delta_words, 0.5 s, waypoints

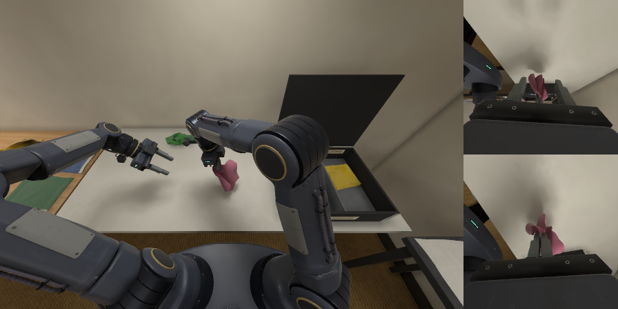R -52 519 384, 20 98 -2, 13 0 99, 3. L -261 506 383, 66 75 3, 2 -6 100, 58. Base. Head 0 49. Camera 686, 0 75 66, 100 0 0

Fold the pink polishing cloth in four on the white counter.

R right 8 up 46 cw 20 close 3 L right 2 up 2 near 2 tipaway 10 cw 5 tipright 5 B500500500 E499500
